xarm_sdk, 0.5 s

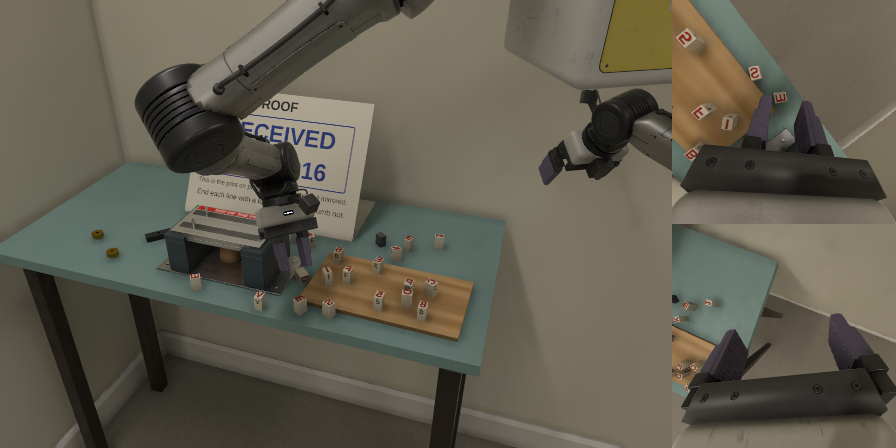R 262 -120 961, 57 0 -82, 0 -100 0, 94. L 227 412 852, -50 -11 -86, -21 98 0, 29. Base. Camera -592 498 1422, 84 -17 -52, -20 -98 0
right.set_servo_cartesian([262.2, -120.3, 960.9, -179.9, -35.1, -0.3])
right.set_gripper_position(850)
left.set_servo_cartesian([226.7, 411.6, 851.8, -179.9, -30.8, -168.2])
left.set_gripper_position(264)
base.move(0.0, 0.0, 0.0)

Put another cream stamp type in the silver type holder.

right.set_servo_cartesian([262.1, -120.3, 961.0, -179.9, -35.1, -0.3])
left.set_servo_cartesian([206.9, 403.7, 815.4, -180.0, -35.0, -148.9])
base.move(-0.2, -0.2, 0.0)
